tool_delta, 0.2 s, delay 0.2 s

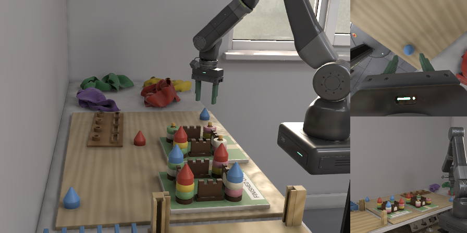R 136 427 1553, 0 100 0, -83 0 56, 58. Base. Camera 1339, 1 31 95, 100 -4 0

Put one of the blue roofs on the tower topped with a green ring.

R498501508500499500500 B500500500
